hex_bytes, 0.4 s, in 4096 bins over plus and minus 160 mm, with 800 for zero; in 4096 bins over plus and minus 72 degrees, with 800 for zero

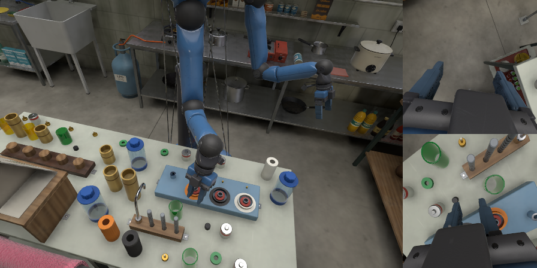R 21 741 425, -17 95 -26, -82 0 57, 33. L 650 692 885, 29 91 -30, -71 0 -70, 94. Base. Camera 925, 4 70 71, 100 -6 0

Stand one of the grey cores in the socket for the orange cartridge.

B63AE79227537D0A34A5E800800800800800800000800800800
